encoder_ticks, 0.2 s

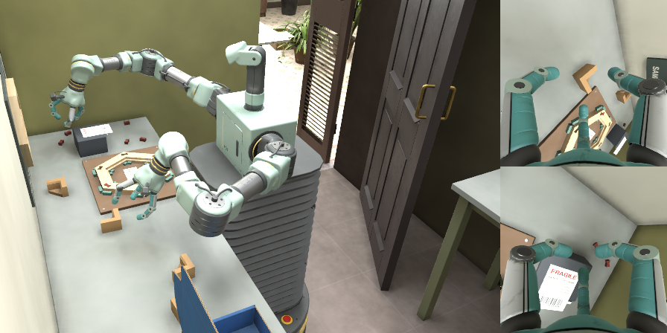R joints 115 62 -106 84 -120 92 -96, 588 -479 138, 40 -8 -91, -2 -100 8, 38, tips 0 -27 133, 23 13 133, -24 13 132. L joints 95 36 -80 132 -150 110 59, 487 95 120, 57 -15 -81, 82 5 57, 83, tips 0 49 146, 43 -25 146, -43 -25 147. Torso joints 265. Base. Camera 703 1248 1013, -40 -74 -55, -89 45 5
3356,2757,842,3001,686,3090,957,38,0,-27,133,23,13,133,-24,13,132,3132,2463,1135,3550,343,3299,2720,83,0,49,146,43,-25,146,-43,-25,147,265,0,0,2048

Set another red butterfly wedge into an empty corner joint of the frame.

3293,2720,856,2757,818,3106,785,38,0,-27,133,23,13,133,-24,13,132,3132,2463,1135,3550,343,3299,2720,82,0,50,146,43,-25,147,-43,-25,147,265,0,0,2048
